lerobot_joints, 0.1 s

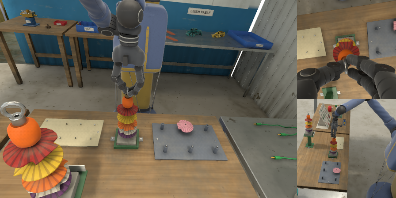R joints 133 13 -125 85 -72 43 77, 826 -41 296, 0 0 -100, 19 98 0, 0, tips 0 -10 175, 15 8 177, -15 13 177. Torso joints 536. Base. Camera 1361 -14 655, -80 8 -60, 4 100 9
{"j1.pos": 132.7, "j2.pos": 13.2, "j3.pos": -124.6, "j4.pos": 85.0, "j5.pos": -71.7, "j6.pos": 42.9, "j7.pos": 77.0, "grip.pos": 0, "thumb_x.pos": 0.0, "thumb_y.pos": -9.6, "thumb_z.pos": 175.4, "index_x.pos": 15.2, "index_y.pos": 8.1, "index_z.pos": 177.1, "middle_x.pos": -15.2, "middle_y.pos": 12.5, "middle_z.pos": 177.4, "t1.pos": 536.4, "forward.pos": 0.0, "left.pos": 0.0, "turn_left.pos": 0.0}

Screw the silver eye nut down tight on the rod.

{"j1.pos": 130.6, "j2.pos": 14.0, "j3.pos": -121.2, "j4.pos": 83.8, "j5.pos": -75.6, "j6.pos": 41.0, "j7.pos": 100.7, "grip.pos": 0, "thumb_x.pos": 0.0, "thumb_y.pos": 0.5, "thumb_z.pos": 170.5, "index_x.pos": 15.2, "index_y.pos": -0.2, "index_z.pos": 172.9, "middle_x.pos": -15.2, "middle_y.pos": 2.7, "middle_z.pos": 173.3, "t1.pos": 535.7, "forward.pos": 0.0, "left.pos": -0.1, "turn_left.pos": 0.0}
